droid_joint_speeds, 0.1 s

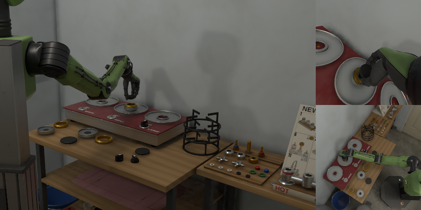R joints 52 16 55 -72 16, 723 -342 958, 0 0 -100, 91 -42 0, 47, tips 15 16 124, 24 78 125, 7 78 125, -10 43 55. Torso joints 726. Base. Camera -1319 -641 1559, 95 7 -30, 8 -100 2

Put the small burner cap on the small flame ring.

[-0.08, -0.01, -0.08, 0.19, 0.07, 0.66, 0.000, 0.000, 0.000, 0.000, 0.000, 0.000, 0.000, 0.000, 0.000, 0.000, 0.000, 0.000, 0.000, 0.000, 0.000, 0.00]
